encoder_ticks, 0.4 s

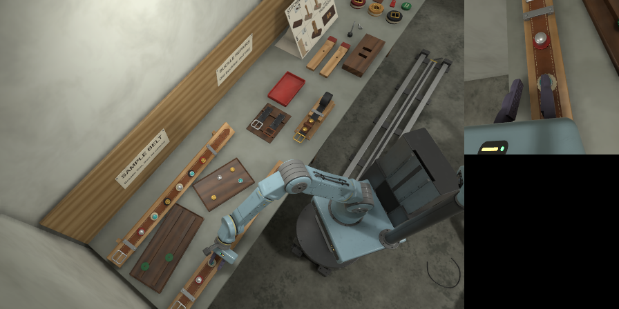R joints 17 43 21 96 77 22 55, 721 63 54, 62 48 -63, 61 -79 0, 32. Torso joints 447. Base. Camera 639 283 1419, -9 -44 -89, -96 29 -5
2240,2537,2286,3145,2920,2297,2678,32,447,0,0,2048

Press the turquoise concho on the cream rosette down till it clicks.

2253,2561,2311,3141,2938,2274,2654,32,446,0,0,2048
